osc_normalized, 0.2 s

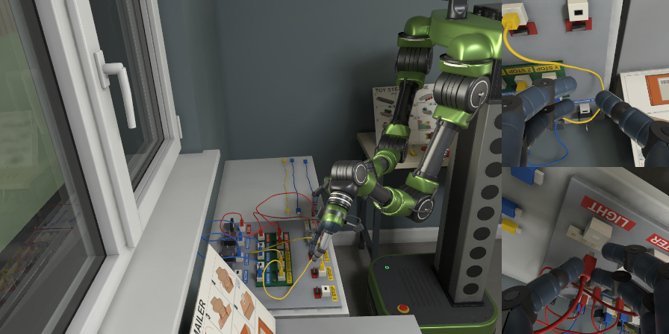R 524 220 75, 53 -2 -85, -45 84 -30, 9, tips 0 -10 145, 12 23 146, -12 11 143. L 560 559 153, 41 8 -91, 12 98 14, 17, tips 0 18 146, 12 -16 147, -12 -17 147. Base. Camera 651 1489 877, 6 -90 -44, -100 -3 -8

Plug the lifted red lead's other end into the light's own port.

[-0.001, 0.002, -0.023, 0.000, 0.000, 0.000, 1.00, 0.000, 0.000, 0.000, 0.000, 0.000, 0.000, 0.000, 0.000, 0.000, 0.000, 0.002, -0.001, 0.000, 0.000, 0.000, 0.73, 0.000, 0.000, 0.000, 0.000, 0.000, 0.000, 0.000, 0.000, 0.000, 0.000, 0.000, 0.000]
